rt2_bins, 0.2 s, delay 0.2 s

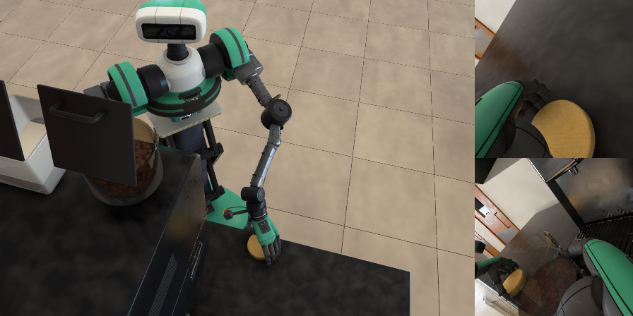R 391 -212 102, 47 84 -26, 88 -48 1, 96, tips 15 -13 123, 21 105 124, 4 99 125, -12 99 121, -28 96 106. L 615 -7 24, 1 0 -100, -100 4 -1, 96, tips 15 19 119, 21 -114 119, 4 -99 125, -13 -98 122, -28 -97 106. Camera 1038 -364 1314, -50 30 -81, 50 87 1

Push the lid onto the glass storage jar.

0 128 128 128 128 128 128 43 128 135 127 128 126 128 128 124 128 128 126 128 128 128 128 128 128 128 128 128 128 49 129 109 129 128 139 130 128 135 128 128 128 128 128 128 128
